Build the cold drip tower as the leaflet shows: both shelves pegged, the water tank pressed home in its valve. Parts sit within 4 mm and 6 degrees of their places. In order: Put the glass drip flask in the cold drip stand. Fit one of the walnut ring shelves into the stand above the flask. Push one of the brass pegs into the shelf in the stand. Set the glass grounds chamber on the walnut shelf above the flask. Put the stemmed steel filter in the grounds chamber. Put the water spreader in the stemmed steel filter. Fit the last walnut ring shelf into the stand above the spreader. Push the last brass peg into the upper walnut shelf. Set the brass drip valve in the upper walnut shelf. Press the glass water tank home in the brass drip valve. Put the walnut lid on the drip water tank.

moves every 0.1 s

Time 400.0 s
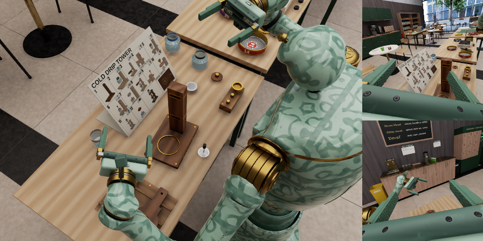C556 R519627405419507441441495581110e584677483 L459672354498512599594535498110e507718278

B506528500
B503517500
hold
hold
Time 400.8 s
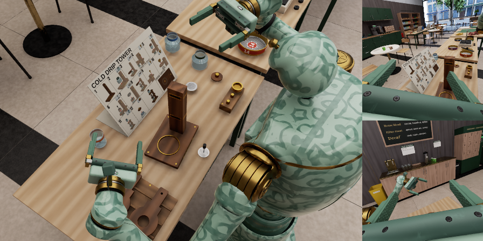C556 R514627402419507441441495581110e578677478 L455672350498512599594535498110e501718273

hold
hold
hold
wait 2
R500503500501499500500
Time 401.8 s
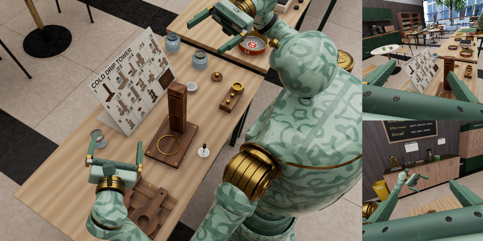C556 R513631403424509436435494576110e580679479 L455672350498512599594535498110e500718273

R494518506500491500500e513512506
R493518509498491501500e515513506
R491518514495492502500e517515507
R489518520493493503500e520515507
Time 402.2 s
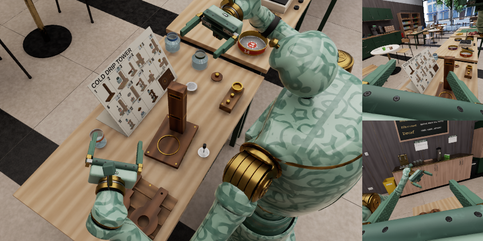C556 R510639407433506426426495567110e587685482 L455672350498512599594535498110e500718273

R486519527490496504500e522516506
R483519535487501504500e524516506
R478522545486507504500e525516506
R475527556486512504500e526515505
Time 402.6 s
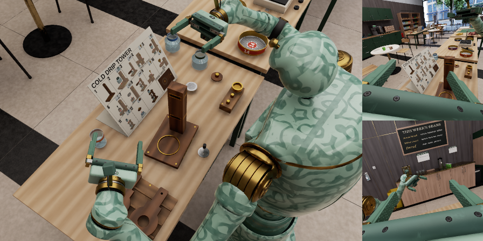C556 R502648422432489428427502568110e597692484 L455672350498512599594535498110e500718273

R473535566486518502500e528514503
R474545575488523499500e529511503
R479556582491528496500e529511502
R486569588494531492500e529511501
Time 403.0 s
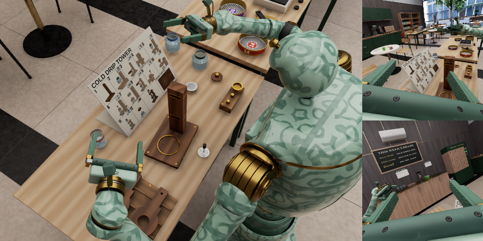C556 R492664450415478452448514584110e609697485 L455672350498512599594535498110e501718273

R495579590497532487500e529508500
R507587587499531483500e528506500
R520591581501529480500e526503500
R531592573503526477500e525502499
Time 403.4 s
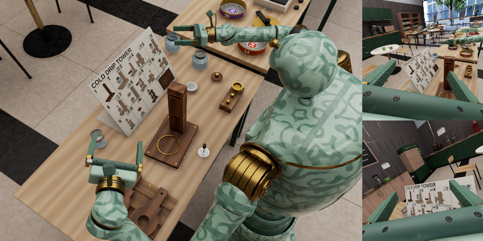C556 R494705493400501501502523597110e621701485 L455672350498512599594535498110e500718273

R540588563504523476500e523501498
R547583553503519475500e520501498
R548571543503515477500e518500499
R546560532502512479500e515499499
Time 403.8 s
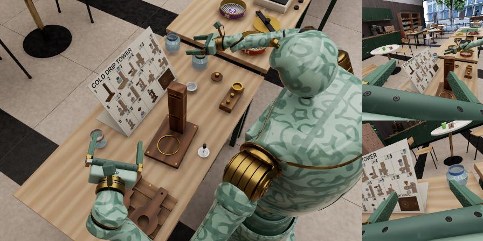C556 R514741517411535530536511593110e630702484 L455672350498512599594535498110e500718273

R541548523501509482500e512499499
R533535516500506486500e508498499
R524524510500504490500e505499499
R513512505500502494500
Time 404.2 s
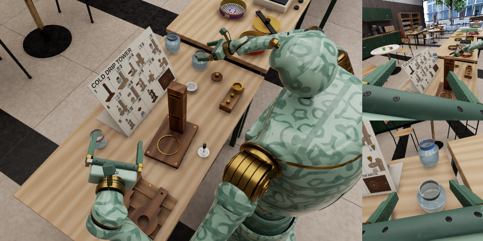C556 R529758524424552539546501589110e634701483 L455672350498512599594535498110e501718273

hold
hold
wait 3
R500499499
hold
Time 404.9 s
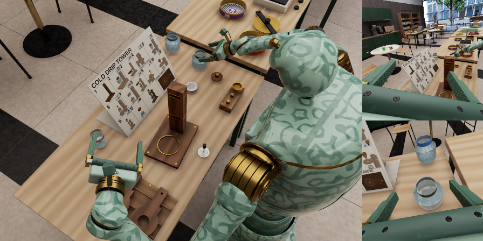C556 R530759525426554539547500588110e634701483 L455672350498512599594535498110e501718273

hold
R496504505500500500464
R492509510
R488512511
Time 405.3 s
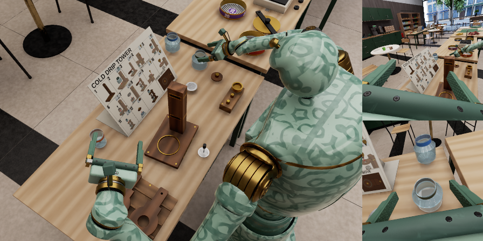C556 R528761527426554539547500588110e631702484 L455672350498512599594535498110e501718273

R487513510
R490510507
R493506504
hold
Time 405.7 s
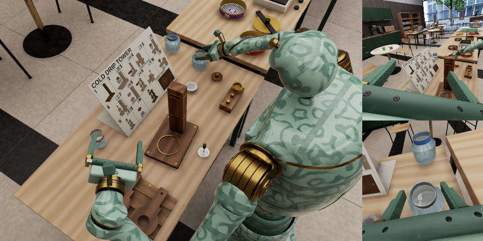C556 R524765530426554539547500588074e624704483 L455672350498512599594535498110e501718273

hold
R500500500500500500465
R500500500
hold
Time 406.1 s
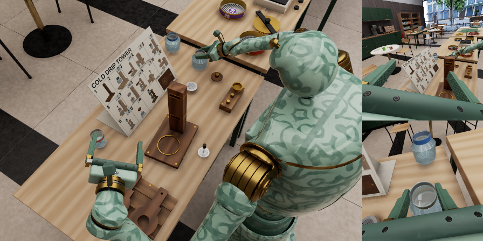C556 R523766530426554539547500588053e624704483 L455672350498512599594535498110e501718273

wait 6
R501501500
hold
hold
R501494500 L501506499499501499484
R501486498 L502515497498502498474
R501475487500498501500 L503528493496504497500
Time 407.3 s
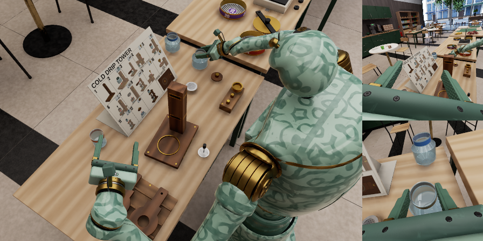C556 R524763530426554539547500588053e625702484 L455675350499514599594534496084e502719273

R503468473501495501500 L504540490494506495500
R504468461501492500500 L505548489493508494500
R504472453500490500500 L506552488492508494500
R503476448499490500500 L505553488491508494500
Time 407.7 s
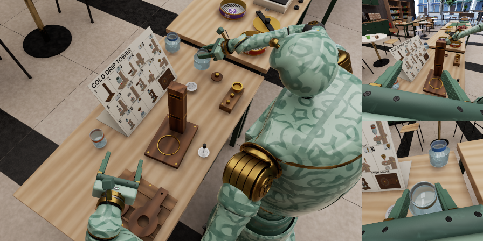C556 R525751515422554532538500593053e635696485 L457695346511523597595525483084e509720269

R503479446500490500500 L505553488491508495500
R503482445500489500500 L506553487491507495500
R502484444500489501500 L506553487491507495500
R501485444500489501500 L506553487490507496500
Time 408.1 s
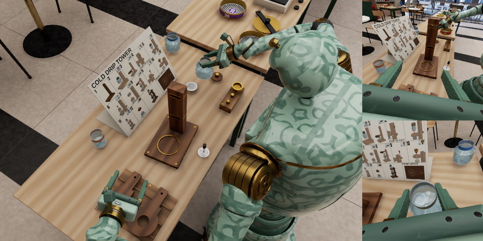C556 R526743491418554520523500597053e640693485 L460719340524533591594514470084e512716264

R500487443499489500500 L506554487490507497500e498493495
R500490442499489500500 L506554487490507497500e496495498
R500492442500490500500 L506553487490506497500
R499493443500490500500 L507552486490506498500
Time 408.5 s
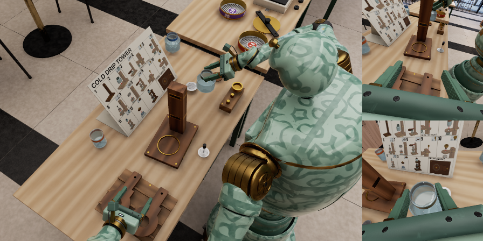C556 R526738466416554507508500600053e639695485 L462743334535545582591505459084e511714263

R498494443500490500500 L507552486490506500500
R497495442500490501500 L506550487491507502500
R496497443499491501500 L506544489493507503500
R494498444499492500500 L505532491495505502500
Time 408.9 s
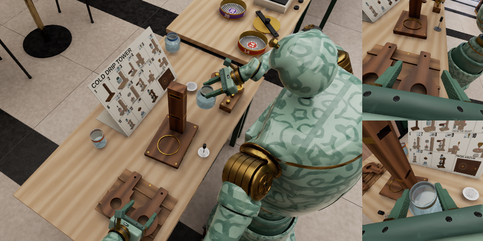C556 R524737442416554495494500600053e630701484 L465764328543555572586500449084e507713264

R492500444500494500500 L503519494497503502500
R489502445500495500500e461533483 L501509497
R486504447500496500500
R480507450500499500500
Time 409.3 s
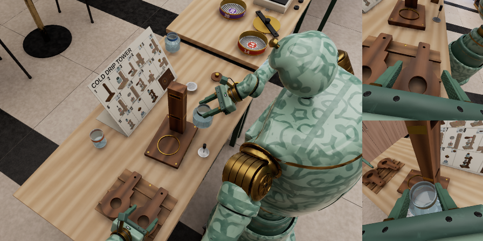C556 R519738418417554489486500599053e613715477 L466770327544557569585500447084e506713265

R475510455500502500500
R468514463499507500500 L500500500
R462518473499512501500
R459520486500516501500
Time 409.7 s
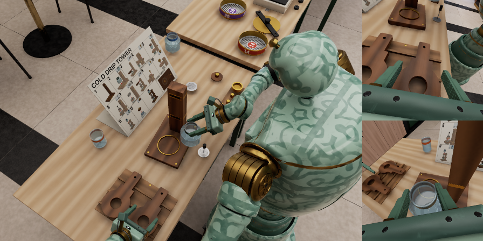C556 R504744402416554497496500600053e594728459 L466770327544557569585500447084e506713265

R459519498500518500500
R463518507500517500500
R469516511500516500500
R479511511500512500500
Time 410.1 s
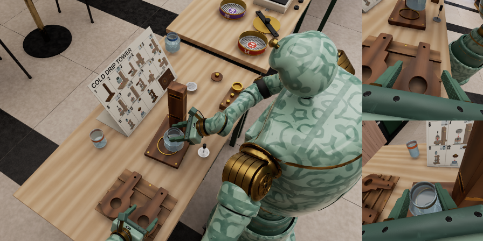C556 R488752403418554518521500598053e584733444 L466770327544557569585500447084e506713265

R487507508500508500500
R494503506
hold
hold
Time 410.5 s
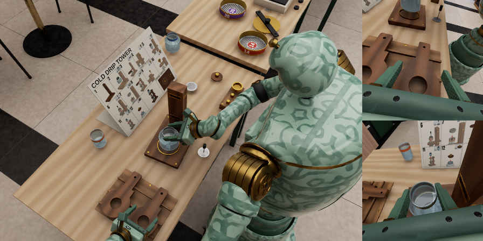C556 R485754405419554524528500596053e582733441 L466770327544557569585500447084e506713265

hold
R499503500 L504506507e504509504
R498506499 L508513514
R498510499 L511518518
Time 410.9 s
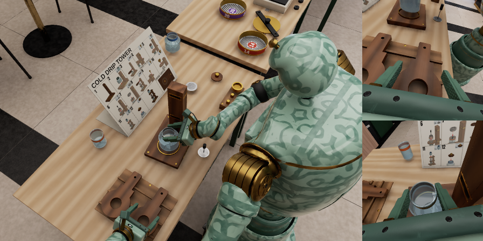C556 R484756405419554524528500596053e581734440 L467773330544557569585500447084e507716267

R498512500 L512519518
R499511500 L510515515
R500508500 L506509510
R501505500 L503504505
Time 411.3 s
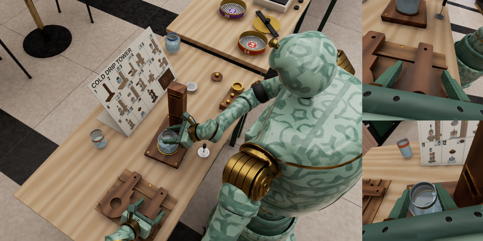C556 R483760405419554524528500596053e582734440 L471779336544557569585500447084e509721270

R501503500
hold
L501499499500500500465
hold
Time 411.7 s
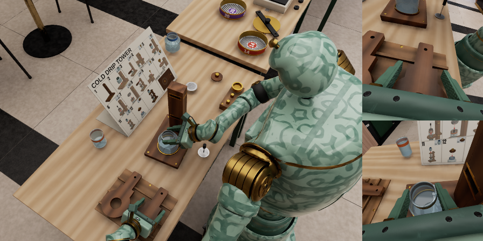C556 R483761405419554524528500596053e582734440 L472779336544557569585500447070e509721270

R501501499 L500500500
hold
hold
hold
R500499500500500500500
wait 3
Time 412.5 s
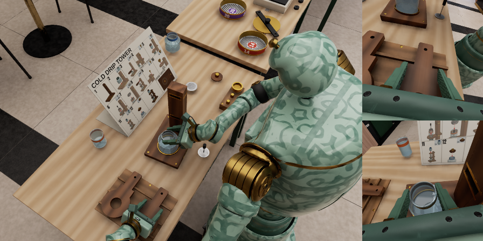C556 R483761405419554524528500596053e582734440 L472779336544557569585500447063e509721270

R500500500500500500514
hold
hold
hold
R503498499 L500497500
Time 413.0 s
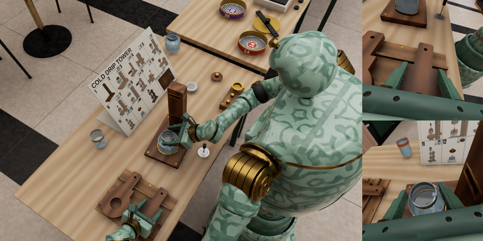C556 R483761405419554524528500596067e582734440 L472779336544557569585500447063e509721270

R508496498 L500491500
R514494497 L501482503
R522490498 L501472512
R530490503500500501484 L502466523
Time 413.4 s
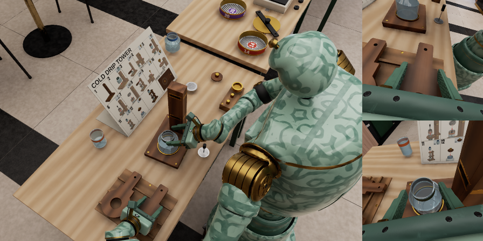C556 R489758404419554524528500596067e585736441 L472772339543558569585500447063e509719268

R537495513500499502500 L503465535
R541501521501497503473 L505467543e494509512
R543505525501497503500 L506470546501498500500
R544506527501497502491 L507473548
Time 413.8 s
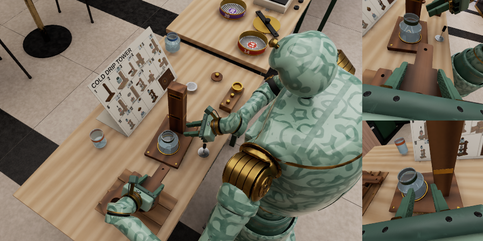C556 R506758411416550522525500597034e602736452 L474758356543557570585500448063e506722272

R545506527501498502500 L508475549500497500500
R545506527500498502500 L510479550500496500500e491517526
R545506527500498501500 L512484551500495500500e494520531
R544505527500498500500 L512491552500495500500e495519534
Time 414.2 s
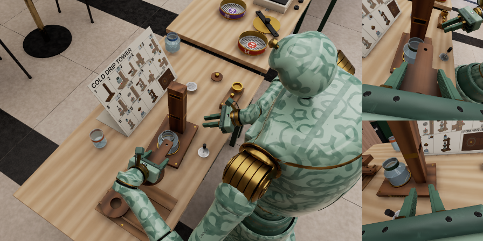C556 R526760423415548519522500598025e622730465 L478750378539558572588500452063e502728283

R543505528500498500500 L511497550501495500500e497518535
R542506530500498500500 L509502543501495500500e500516531
R541506532 L506504530500496500500e502511522
R539505533500499499500 L504504517
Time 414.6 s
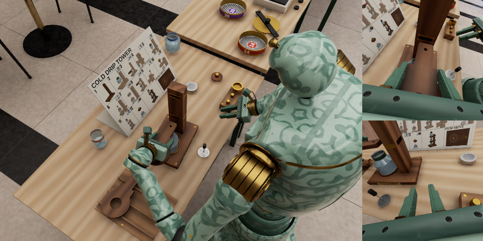C556 R545762436414548516519500598025e643715473 L482749396534557574591500458063e502735296

R537506535500499499500 L502503506500499500500
R535506536500499499500 L500501501
R532506535500499499500
R525505529
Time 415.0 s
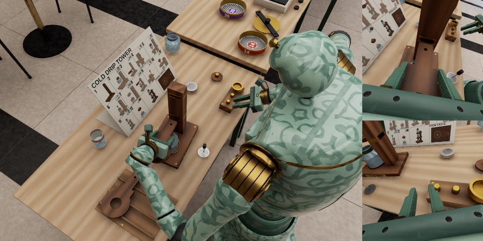C556 R560765451415550515517500599025e658698476 L482750398534557575591500459063e502735298

R517503521500499500500
R510501513
hold
hold
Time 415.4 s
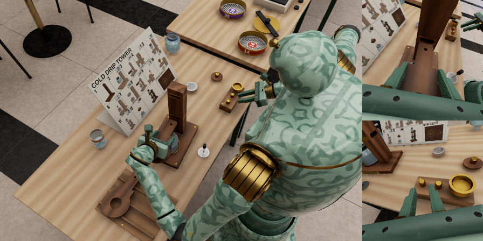C556 R566766457414550514516500599025e662693475 L482750398534557575591500459063e502735298

hold
hold
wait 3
L504499505
L506499511500501501500
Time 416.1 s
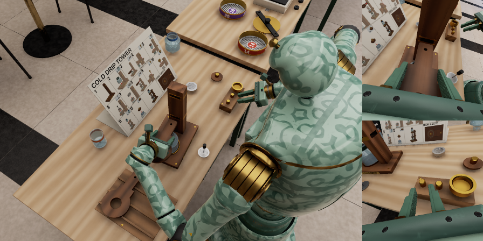C556 R565766457414550514516500599025e662693475 L483750399534557575591500459063e502735298

L506499512
L504500508
L503499505
L503499505
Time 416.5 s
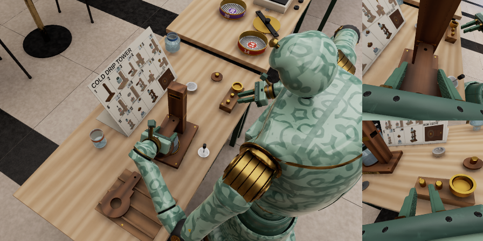C556 R565766457414550514516500599025e662693475 L485750403534558574591501458063e501736301

hold
hold
hold
hold
R492505500 L503500506
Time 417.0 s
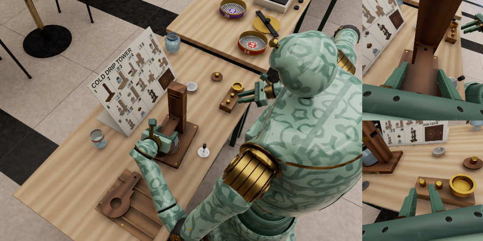C556 R565766457414550514516500599025e662693475 L485750404534558574591501458063e501736302

R484510501 L506500512
R480513502 L508500518
R480513502 L510499522e502507520
R484511502e484512504 L511499523
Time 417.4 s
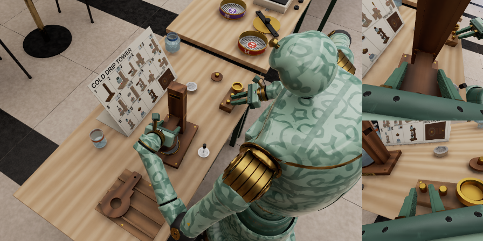C556 R557771457414550514516500599025e656700476 L489750411534558574591501458063e502738308

R490507502 L510499522
R495503501 L507500516
L505499510
hold
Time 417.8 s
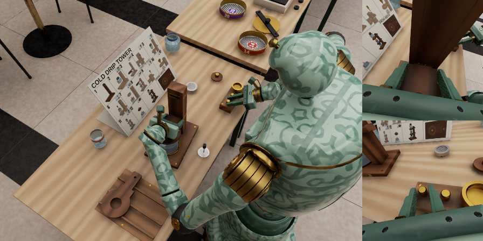C556 R554773458414550514516500599025e653702477 L492750419534558574591501458063e502740315

hold
hold
R500500500500500500481
hold
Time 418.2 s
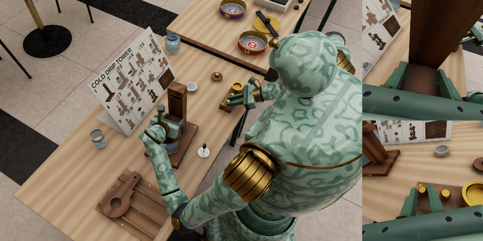C556 R554773458414550514516500599017e653702477 L492750419534558574591501458063e502740315

hold
hold
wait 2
L500500500500500500514
hold
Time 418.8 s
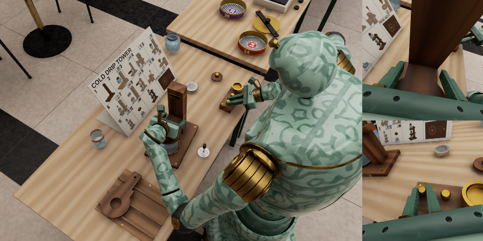C556 R554773458414550514516500599017e653702477 L492750419534558574591501458077e502740315

hold
hold
R500496500 L499497497
R501490500 L497494492
R500481499500499500500 L491489485500499499500
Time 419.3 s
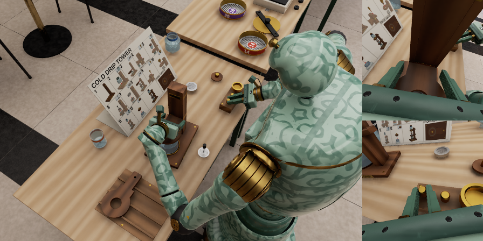C556 R555770458415550514516500599017e653701477 L491749417534558574591501458077e501739313

R498473499501497500500 L483483479501497499500
R494473499500493500500 L472482477501495499500
R491480498500488500500 L459485479501491499500e494493487
R489485497500484501500 L449490483502488499500e495495492
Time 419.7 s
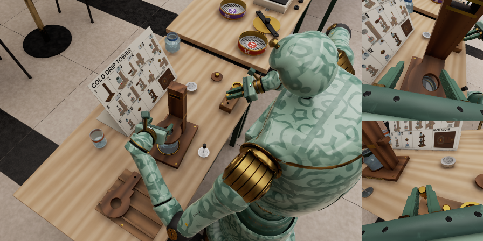C556 R552761457414550502503500600017e655694479 L476742407527556579595500468077e498736307

R487488497500482501500 L446496486502487500500e495496496
R485489497500482500500 L445503488501486500500e495497500
R484490496500482500500 L445509490501486500500e495498504
R482490495500481500500 L445514492501485500500e496499507
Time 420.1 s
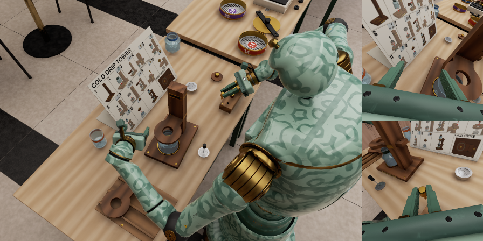C556 R545756456416550479475500597017e651690482 L452744403510554584599500488077e496734306

R481489495500481500500 L445517492500485500500e496499510
R479487494500481500500 L446520492500484501500
R476486493500481500500 L447521491500483501500
R473485491500482500500 L449521490500483500500
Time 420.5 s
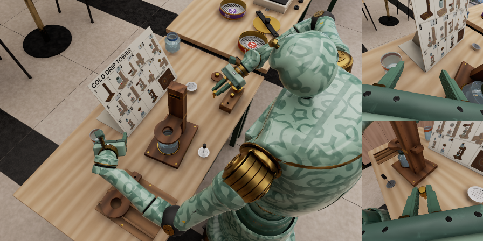C556 R535751453425550456449500586017e638686487 L429752399491553584599500511077e494734311

R469482490500482500500 L451519490501484500500
R465480487500482500500 L460515492501486501500
R461479484500481500500 L473510494500490501500
R459481481501482500500 L486506497500494501500
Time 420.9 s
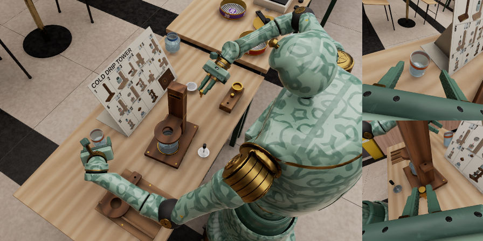C556 R519742448441550436427500568017e619683490 L414758396476552582596500528077e491733317

R459482478501482500500 L495503499500497500500
R463487476500483500500
R467491475500484500500
R476496478500487500500e458501485
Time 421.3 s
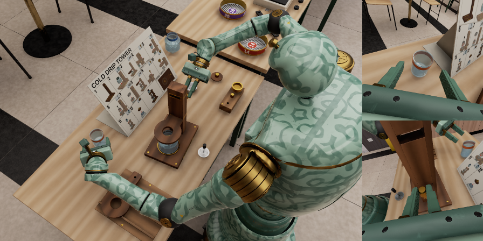C556 R503737437459550424412500547017e594683485 L413758396475552581595500530077e491733317

R485498484500491501500e472500488
R493499491500495501500 Le502501503
hold
R500500500
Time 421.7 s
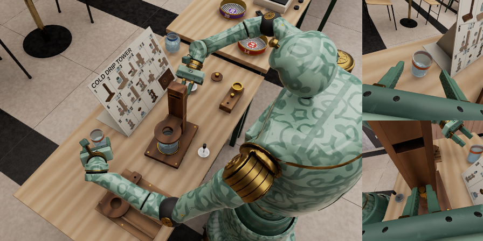C556 R500737434464550421409500541017e586683482 L413758396475552581596500530077e492733318

hold
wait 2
R501500500
R501500501 L501499499
hold
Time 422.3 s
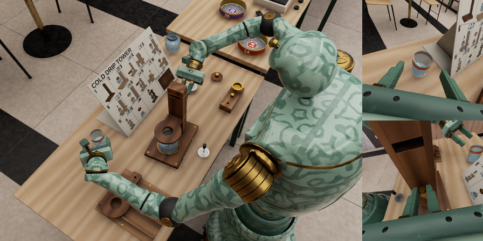C556 R500738434464550421409500541017e587683482 L413758396475552581596500530077e492733318

R501500500
L500499500
hold
R500500499 L500500501
R498502495 L499504506
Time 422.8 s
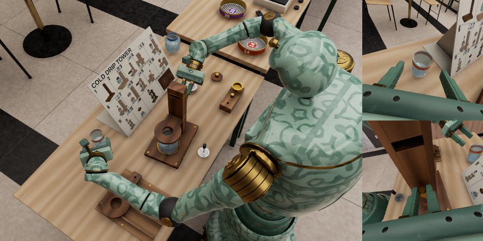C556 R500738434464550421409500542017e587683482 L413758396475552581596500530077e492733318

R496505491 L496509512
R497508493 L494514519
R499511497 L493517523
R501513499 L493516523
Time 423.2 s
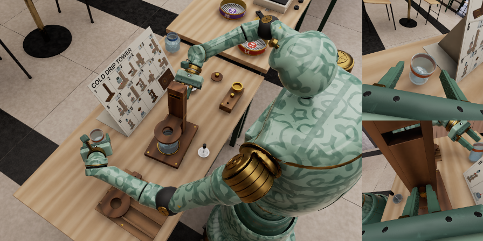C556 R499742432464550421409500541017e585685481 L410765405475552582596500529077e489731326

R501514500 L494514520
R500511500 L496510514
R501508500 L498506508
L500502504
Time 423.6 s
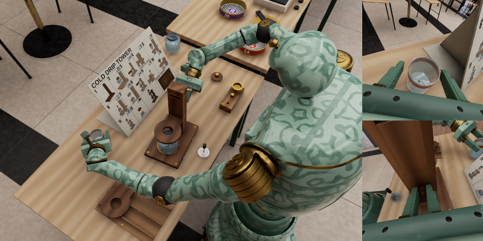C556 R499747432464550421409500542017e584689480 L409769410475552581596500529077e487728334

hold
hold
L500500499500500500466
hold
